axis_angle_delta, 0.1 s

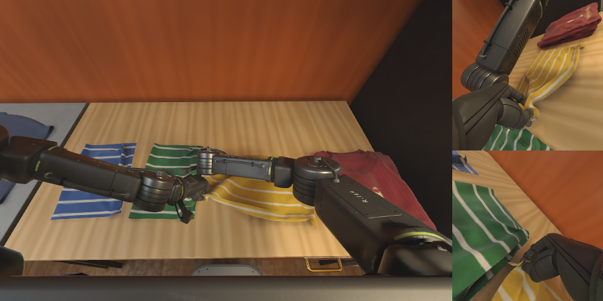R 524 83 822, 3 0 -100, 99 17 3, 0, tips 12 40 101, 19 46 105, 8 48 106, -10 41 102, -23 43 92. L 339 74 929, -11 -6 -99, -80 59 5, 0, tips 15 -44 100, 18 -48 106, 4 -32 102, -11 -39 102, -23 -39 91. Base. Head 0 54. Camera 127 1 1479, 58 0 -81, 0 -100 0

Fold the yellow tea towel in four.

right position: 1.5 0.1 3.4; rotation: -0.04 -0.87 0.49 1.9; thumb: 0.6 3.1 -2.2; index: -0.2 -2.2 -1.2; middle: -0.3 -1.4 -0.7; ring: 0.0 0.1 0.1; little: 0.0 0.0 0.0
left position: 0.2 0.1 1.5; rotation: 0.57 0.03 -0.82 2.1; thumb: 0.5 -2.8 -2.2; index: -0.3 2.6 -1.4; middle: 0.1 0.5 -0.3; ring: 0.0 0.0 0.0; little: 0.0 -0.1 0.0
base: 0.0 0.0 0.0
head: -0.1 0.0
